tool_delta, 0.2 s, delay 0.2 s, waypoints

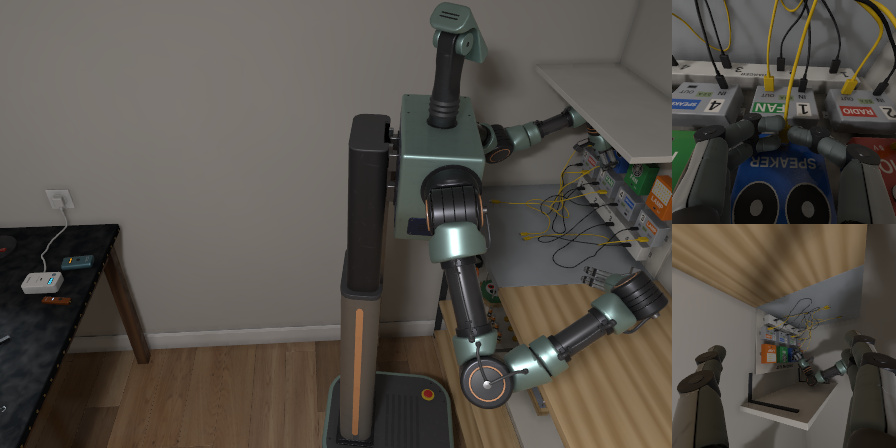R 639 810 845, 38 58 73, -89 0 46, 126, tips 0 -75 146, 12 74 147, -12 74 147. L 900 890 1501, 45 89 3, -5 0 100, 4, tips 0 12 130, 12 -7 130, -12 -10 132. Base. Camera 1096, 0 60 80, 100 0 0

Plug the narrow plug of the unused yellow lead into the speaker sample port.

R500499501500500500500t500500500i500500500m500500500 L490500497500499500496t500480485i500515490m500518488 B500500500
